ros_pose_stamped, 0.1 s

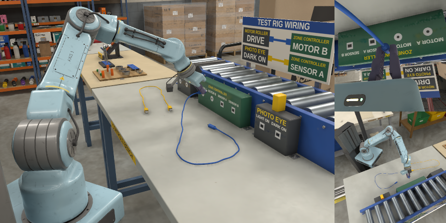R 702 -108 106, 43 -36 -83, 63 78 -1, 12. Base. Camera -348 -551 448, 81 46 -35, 48 -88 -4
pose: {position: {x: 0.7021, y: -0.1081, z: 0.1060}, orientation: {x: 0.318, y: 0.901, z: -0.103, w: 0.277}}
gripper: {position: 0.0117}
base: {forward: 0.0000, left: 0.0000, turn_left: 0.000}

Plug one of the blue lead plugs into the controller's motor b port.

pose: {position: {x: 0.7075, y: -0.1066, z: 0.0980}, orientation: {x: 0.317, y: 0.901, z: -0.103, w: 0.277}}
gripper: {position: 0.0001}
